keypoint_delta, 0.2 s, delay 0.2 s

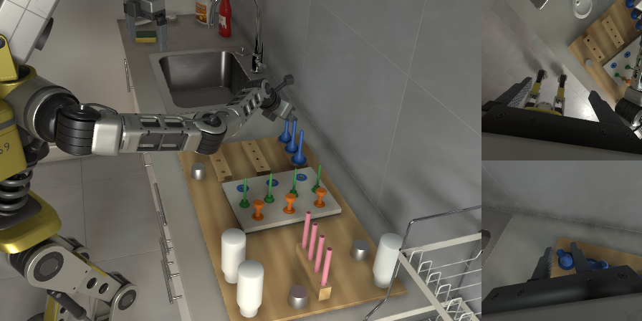R 173 840 1405, 52 71 48, 69 0 -73, 35. L -238 553 1311, 0 100 0, 77 0 -64, 110. Base. Camera 949, 1 58 81, 100 -2 0

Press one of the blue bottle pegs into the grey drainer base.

R500500500523499474476499525 L500500500
